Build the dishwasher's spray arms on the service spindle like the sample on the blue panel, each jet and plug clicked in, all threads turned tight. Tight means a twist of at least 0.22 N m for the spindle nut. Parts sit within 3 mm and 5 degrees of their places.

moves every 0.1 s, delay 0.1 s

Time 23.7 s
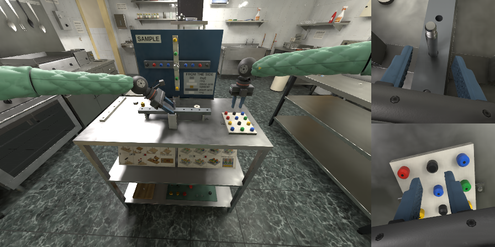C537 R574590405500600500600500496032e655507310 L482590402572569511495520402055e344525320

L492481503499503505500e508491505
L485482507499505508500e510489506
L475486514499506511500e511490507
L466491520498507514500e513491509
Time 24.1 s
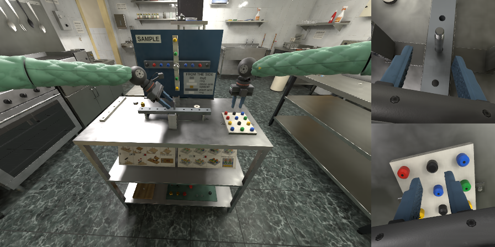C537 R574590405500600500600500496032e655507310 L477583404565576506488518402055e345519320

L462496523499508515500e516491512
L460499524500509516500
L458501525500509516500
L458503526500508516500
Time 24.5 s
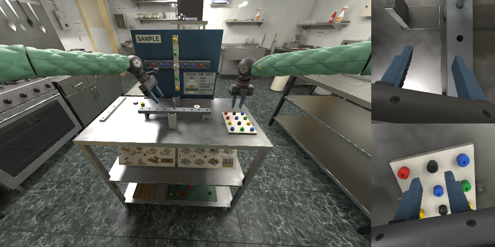C537 R574590405500600500600500496032e655507310 L460582415547588498473513405055e350514321

L458505526501508516500e521494516
L458506526503509517500e522493516
L459506525503509517500e521497516
L459508525503508516500e521499516
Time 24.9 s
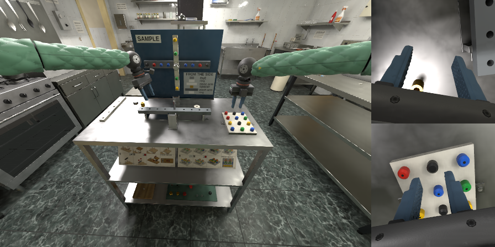C537 R574590404500600500600500496032e655507310 L442584427524597495458506409055e356511325

L463510523504507514500e519500515
L468512520504507513500
L478513514503506510500
L488512507502503507500
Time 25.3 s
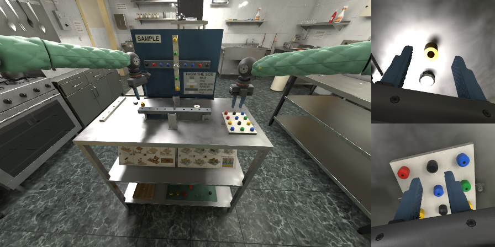C537 R574590404500600500600500496032e655507310 L427589437505600498448501415055e361509328

L495506502
L499501499501501501500
hold
hold
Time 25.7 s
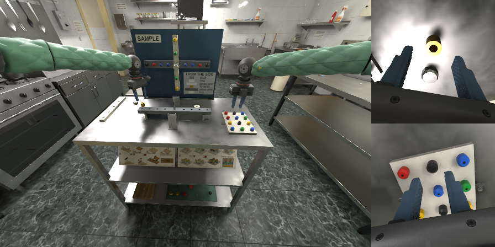C537 R574590404500600500600500496032e655507309 L425592438500600500446500416055e362510330

L499507499500500500493
L500515499
L500521499e507513510
L500520499501499500500
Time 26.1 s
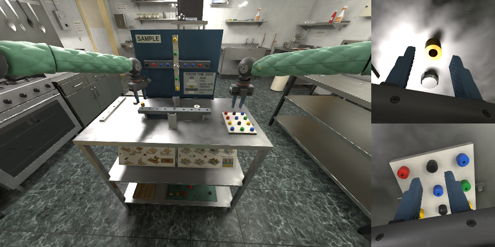C537 R574590404500600500600500496032e655507310 L425597438500600500446500416048e362512330

L500515498
L500509498e504516509
Le504514508
L499501499
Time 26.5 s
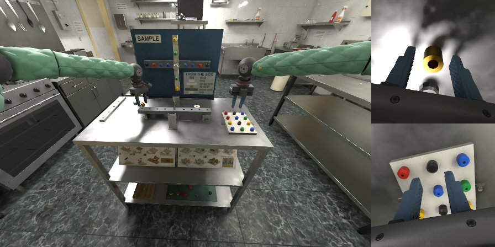C537 R574590404500600500600500496032e655507310 L426603437500600500447500415048e361515331

hold
hold
L500498499500500500460
L499498499500500500460
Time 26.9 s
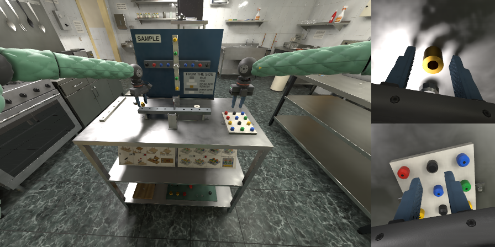C537 R574589404500600500600500496032e655507309 L425603438500600500447500415048e361516331

L499498499500500500460
L500498499500500500475
L501497499
L502492497500502500500
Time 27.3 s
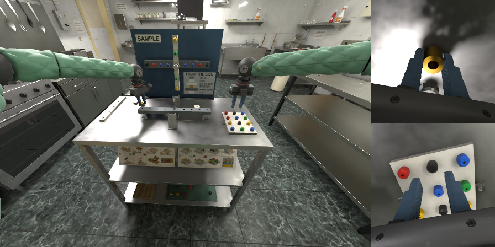C537 R574590404500600500600500496032e655507309 L425603438500600500447500415025e361516331

L505486495500503500500
L513481490500506500500
L522478485500509500500
L531477480500512500500e511492505
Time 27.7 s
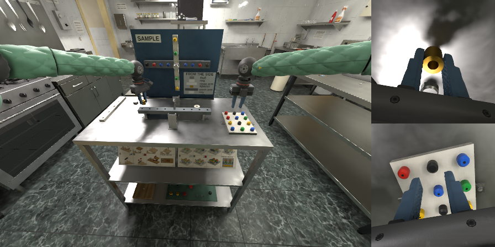C537 R574589404500600500600500496032e655507309 L430598435500600500441500419025e361514330

L536476477500514500500e513489505
L538475476500515500500e514490506
L539476475500515500500e514492507
L539476475500515500500e516492508
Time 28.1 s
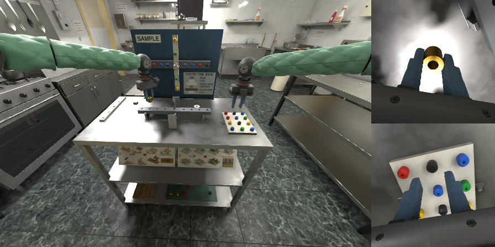C537 R574590404500600500600500496032e655507310 L445588425500600500425500434025e363508330

L537477475499515500500e516493508
L539477475499515500500e517493508
L538478476500514500500e518493508
L538478475500514500500e518493508
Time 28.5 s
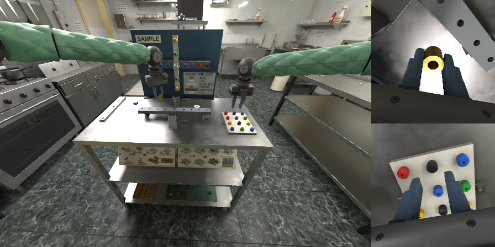C537 R574590404500600500600500496032e655507310 L462579415500600500412500452025e368502331

L538478475500515499500e520493509
L535481477500514499500e519494509
L529486480500511500500
L522491485500508500500
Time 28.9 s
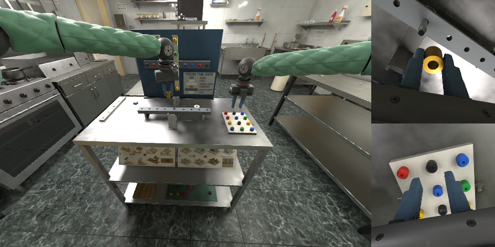C537 R574590404500600500600500496032e654507310 L478570405500600501404500472025e374497332

L512497490499505500500
L505499495
hold
hold
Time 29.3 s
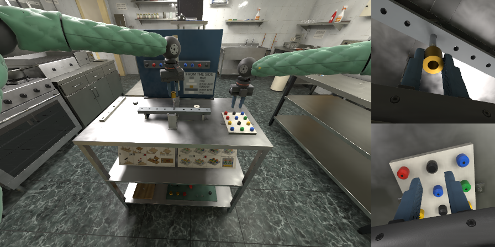C537 R574590405500600500600500496032e654507310 L483569402500600500402500478025e377496333

hold
L499502498
L499506499501500499500
L499509499
L499510499
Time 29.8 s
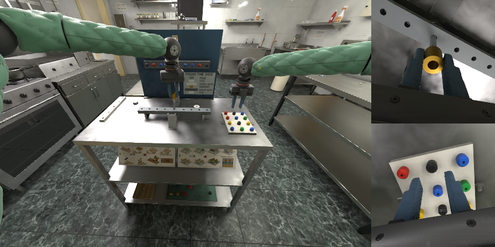C537 R574590405500600500600500496032e654507310 L483571402500600500402500478025e377497334

L499512499e506508507
L499513499e506508507
L499515499e505510508
L499517499
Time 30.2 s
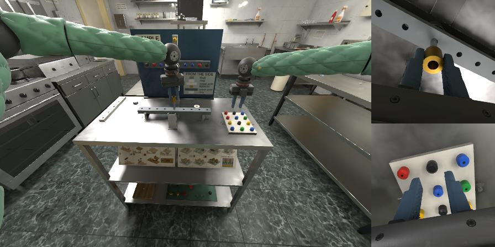C537 R574590404500600500600500496032e654507310 L484576401500600500402501478025e377498334

L499518499
L499518499
L499514499
L499509498
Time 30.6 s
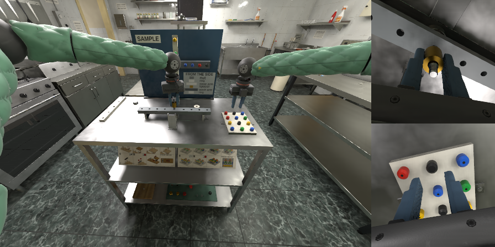C537 R574590404500600500600500496032e654507310 L483585402500600500402501478025e377502336

L499504498
L499502499
hold
hold
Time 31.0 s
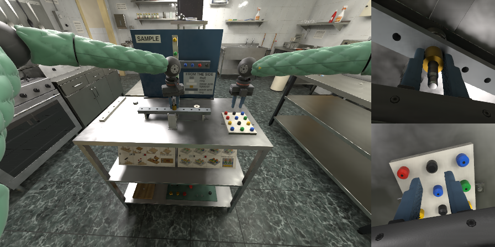C537 R574590404500600500600500496032e654507310 L483588401500600500402501478025e377504337

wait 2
L499499499500500500523
L499498499
hold
L499497499
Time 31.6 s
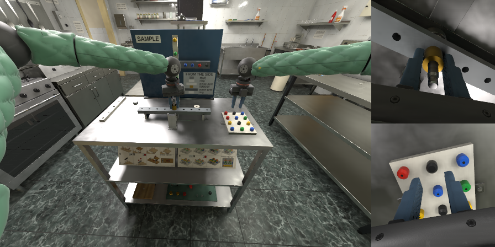C537 R574590405500600500600500496032e654507310 L483588402500600500402500478038e377504337

L499496499
L499494499
L499487498e506497502
L499478499500501500500e505493500
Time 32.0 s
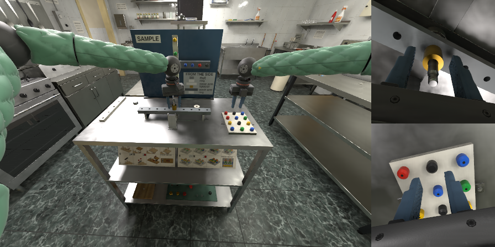C537 R574590404500600500600500496032e654507310 L483587402500600500402500478048e377504337

L498466499e504491498
L494460500500502500500e501491496
L488461502500503500500e497493494
L480470504e493498495
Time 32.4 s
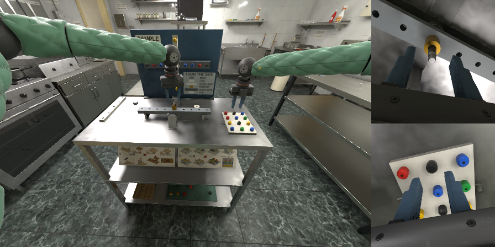C537 R574590404500600500600500496032e654507310 L483575402500600500402500480048e376498334

L471483506500502500500e487504494
L462493509500502500500e483509494
L456504511500503500500e479515494
L451510512500503500500e477518493
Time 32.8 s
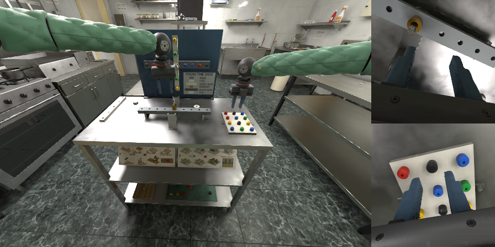C537 R574590405500600500600500496032e654507310 L471567405500600500401500483048e369497329

L448514512500503500500e477519493
L448514513500503500500e478519493
L450513512501503500500e481517493
L449514512501503501500
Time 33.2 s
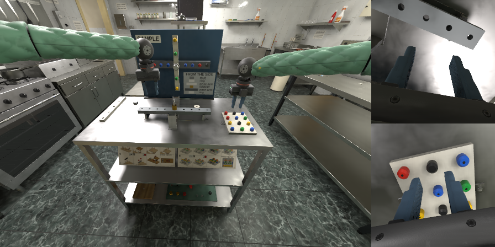C537 R574590405500600500600500496032e655507310 L450572411501600500401501488048e357504323

L449514512500503501500
L450514512500503500500e486518495
L450513512500503500500e488515495
L449513513500503500500e489516496
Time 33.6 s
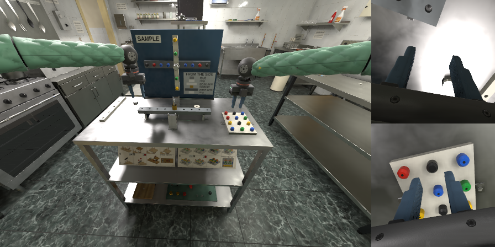C537 R574590405500600500600500496032e655507310 L428579417500600500400500493048e348511318

L451513512500503500500e491516498
L450514512501503501500e491517498
L451513513501503501500e493516499
L451513512500503500500e495515500
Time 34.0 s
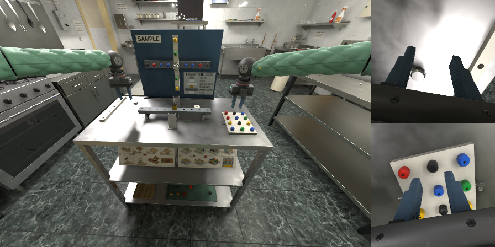C537 R574590405500600500600500496032e655507310 L405586423500600500400500498048e341517313

L454513511500503500500e497515502
L459511510501503501500e499513504
L471506507e502508506
L481503504500501500500e504506507
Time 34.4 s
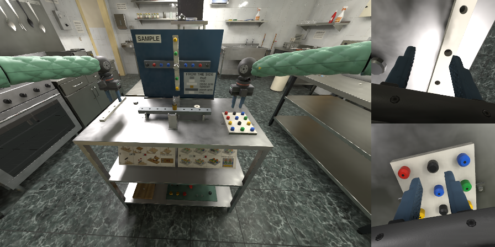C537 R574590405500600500600500496032e655507310 L385592429501600500400501502048e337522311

L492501501
hold
L501498499
hold
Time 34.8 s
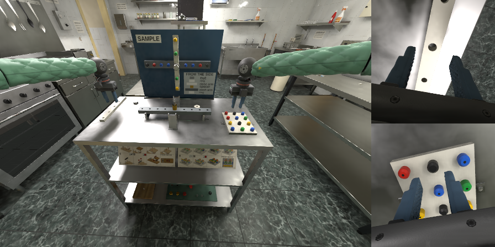C537 R574590405500600500600500496032e655507310 L380594430501600500400501503048e336523310

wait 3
L502497499
hold
L502498498
hold
hold
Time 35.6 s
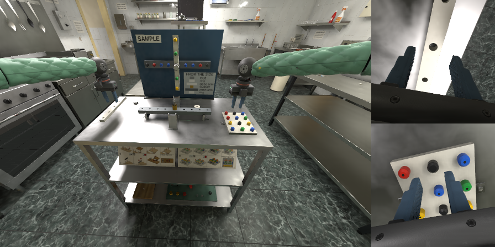C537 R574590405500600500600500496032e655507310 L380593430501600500400501503048e336523310

L500506499
L500514499500500501500
L501519498
L501520498
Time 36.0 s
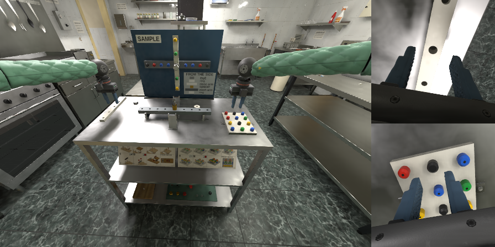C537 R574590405500600500600500496032e655507310 L380597430500600500400500503048e336524311

L501516499
L501508499
L501503499e507502509
hold
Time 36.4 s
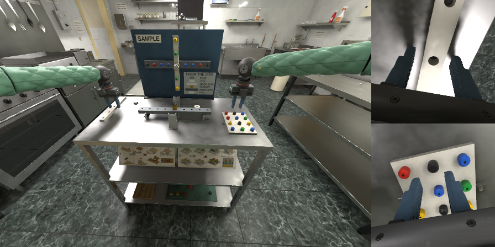C537 R574590405500600500600500496032e655507310 L380604430500600500400500503048e336528311

hold
hold
L500498499500500500460
L500498499500500500460
L501498499500500500460
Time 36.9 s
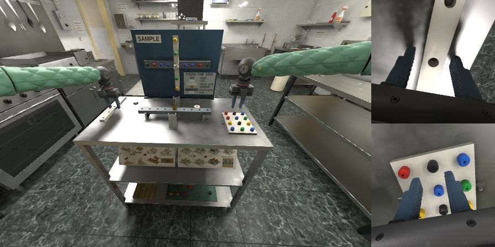C537 R574590405500600500600500496032e655507310 L380605430500600500400500503048e336527312

L501498498500500500464
hold
hold
L501497499
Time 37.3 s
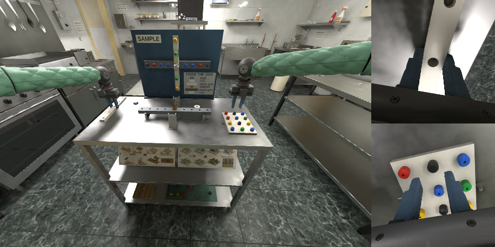C537 R574590405500600500600500496032e655507310 L380605430500600500400500503027e336527312

L504492499
L509486497
L519483494
L529482491e510492509
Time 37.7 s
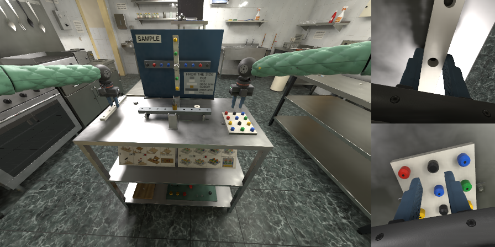C537 R574590404500600500600500496032e655507310 L383602429500600500400500503027e337526311

L540481488e513490512
L545481487e514491513
L548481487e516490514
L548482487e517490515
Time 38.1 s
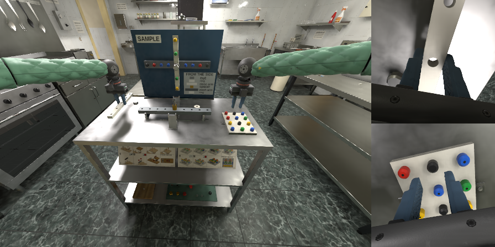C537 R574590405500600500600500496032e655507310 L403593424500600500400500503027e340520314

L548483486e518491516
L549482486e519490516
L547483486e520491517
L548483486500501500500e522491518
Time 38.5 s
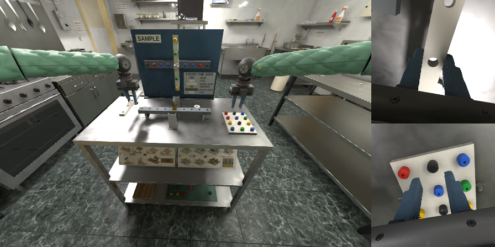C537 R574590405500600500600500496032e655507310 L421587419500600500400500503027e344516317

L548483486e523490518
L548483487e525490519
L548483486e526490519
L547484486e527491519
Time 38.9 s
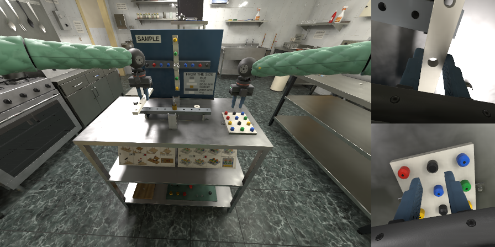C537 R574590405500600500600500496032e655507310 L442581413499600500400499504027e352510322

L547484486e528491519
L547485487e529491518
L547485486e531491518
L546486486e531492518
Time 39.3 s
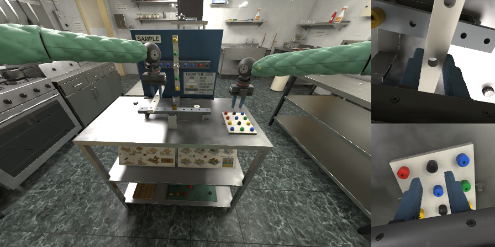C537 R574590405500600500600500496032e655507310 L462575407499600500400499504027e363504328

L543487487e531492517
L537490489e527496515
L528494491e522500513
L517498494e515502510
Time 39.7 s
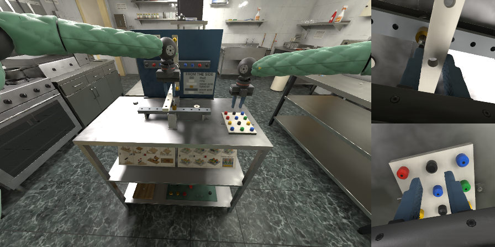C537 R574590404500600500600500496032e654507310 L480570402499600500400499504027e374499333

L507499497
L501499498
hold
hold
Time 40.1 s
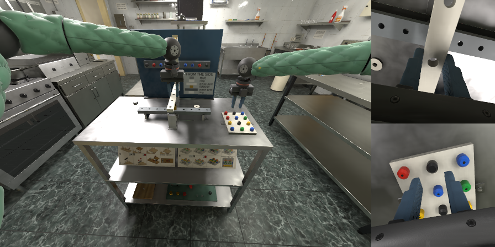C537 R574590404500600500600500496032e654507310 L484571401500600500400500504027e377498334

hold
hold
L498499499
L497499499
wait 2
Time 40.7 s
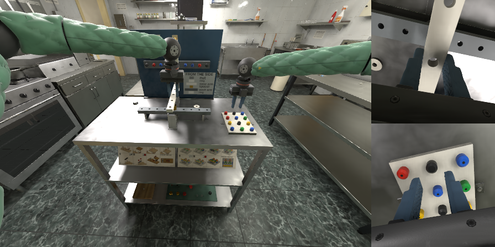C537 R574590404500600500600500496032e654507310 L483571401500600500400500504027e377498334

hold
L499502499
L499505499500501499500
L499507499
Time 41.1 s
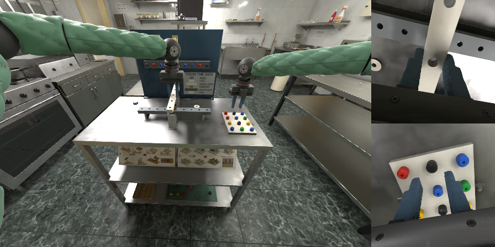C537 R574590405500600500600500496032e654507310 L483572401500600500400500504027e377498334

L499508499
L499509499
L499510499
L499510499
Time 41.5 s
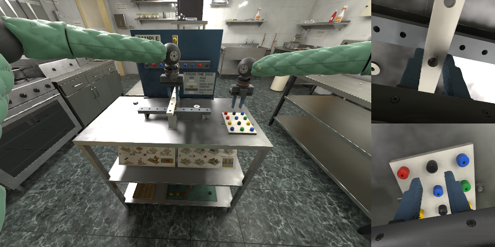C537 R574590404500600500600500496032e654507310 L483576401500600500400500505027e376501335

L499511499e505507506
L499509499
L499507499
L499505499
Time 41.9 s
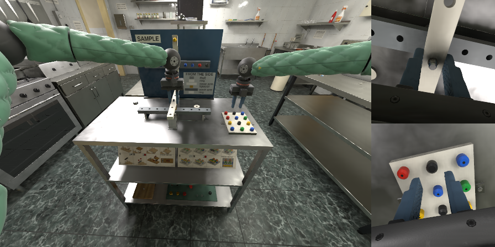C537 R574590404500600500600500496032e654507310 L483581401500600500400500505027e376502336

L499504499
L499501498
hold
hold
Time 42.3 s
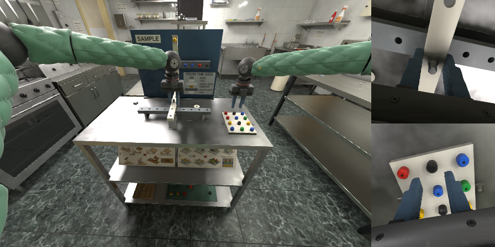C537 R574590404500600500600500496032e654507310 L483583401500600500400500505027e376503336

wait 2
L499499499500500500531
L499498499
hold
L499497499
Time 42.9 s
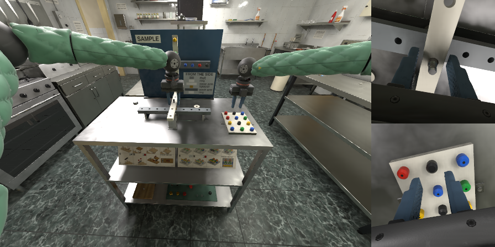C537 R574590405500600500600500496032e654507310 L483583401500600500400500505050e376503336

L499496499
L499494499
L499488499
L500482500
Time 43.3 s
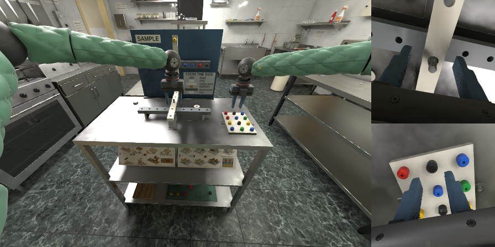C537 R574590404500600500600500496032e654507310 L483582401500600500400500505058e376503336

L503478503e511495504
L508477507e516494506
L515483512
L520492518
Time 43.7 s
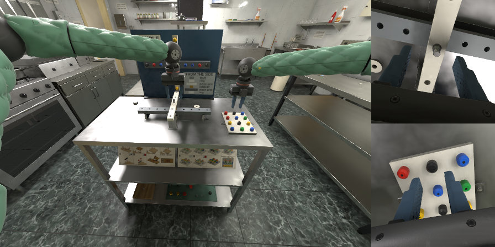C537 R574590405500600500600500496032e654507310 L485573403500600500400500505058e379499336

L526503524
L532511528e544513525
L534517530e547516525
L533519529e546521524
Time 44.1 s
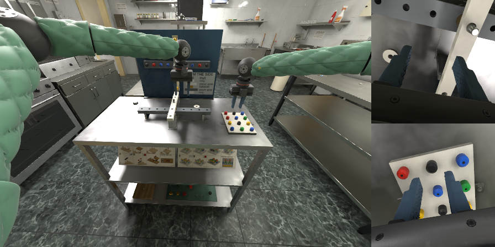C537 R574590405500600500600500496032e654507310 L497574414500600499400500505058e392501343

L532523528e547525524
L531524528
L527524524
L522525519
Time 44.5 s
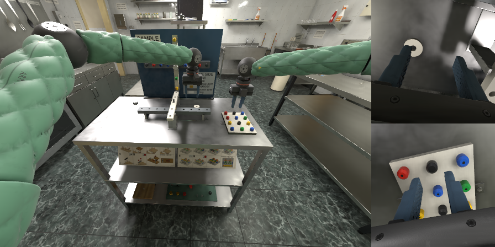C537 R574590404500600500600500496032e654507310 L511584426500600499400500505058e410508351

L513520512
L506514506
L501507501
Le510506503
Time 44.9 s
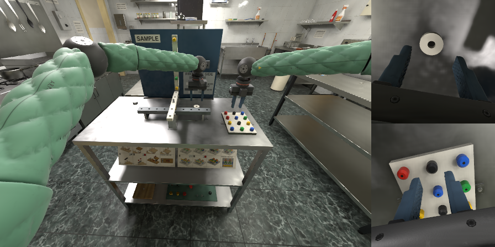C537 R573590404500600500600500496032e654507309 L518593433500600500400500505058e418516355

L499498499
hold
L499500499
L499507499
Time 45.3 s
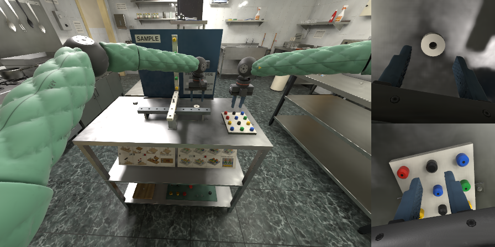C537 R573589404500600500600500496032e654507309 L518594433500600500400500505058e419515355

L499515499
L499519499
L499520499501499500500
L500516499
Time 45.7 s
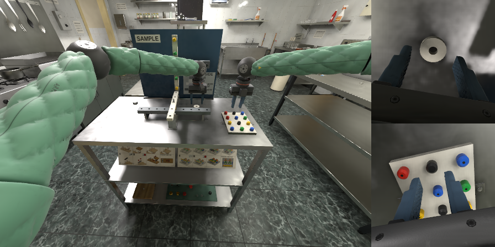C537 R573590404500600500600500496032e654507310 L518600433500600500400500505058e419518356

L500509498500500500500
L499502498
L499499499
hold
